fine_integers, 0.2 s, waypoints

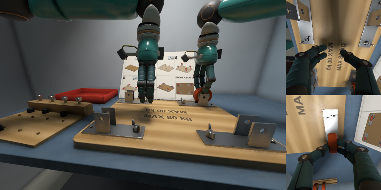R 586 -175 90, 8 -9 -99, 100 1 8, 19, tips 0 -19 146, 12 17 146, -12 17 146. L 471 35 83, 0 1 -100, 100 1 0, 34, tips 0 26 146, 12 -25 147, -12 -25 147. Base. Camera 191 12 157, 96 12 -25, 13 -99 0
58644,-17462,9048,21343,21377,-183,1923,0,-1911,14592,1152,1719,14628,-1152,1725,14619,47065,3458,8270,-22094,-22287,-112,3358,0,2599,14559,1151,-2457,14689,-1151,-2480,14692,0,0,0

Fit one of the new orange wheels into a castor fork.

58645,-17462,8248,21431,21279,-170,379,0,-783,14227,1152,835,14328,-1151,768,14324,47067,3492,8255,-22098,-22289,-111,3410,0,2616,14560,1152,-2472,14684,-1152,-2443,14683,-5,-1,-1
